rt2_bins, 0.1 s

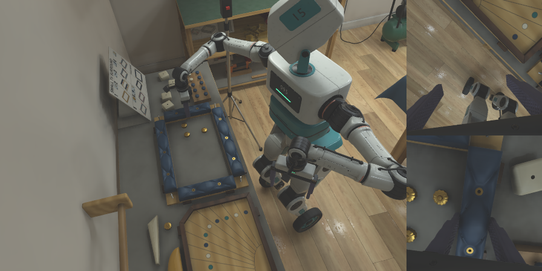R 447 -427 36, 1 0 -100, -26 -97 0, 56. L 327 309 177, 0 0 -100, 60 -80 0, 128. Base. Camera 803 736 1242, -22 -61 -76, -89 45 -10

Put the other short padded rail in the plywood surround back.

0 128 128 128 127 128 128 107 128 128 128 128 128 128 0 128 128 128
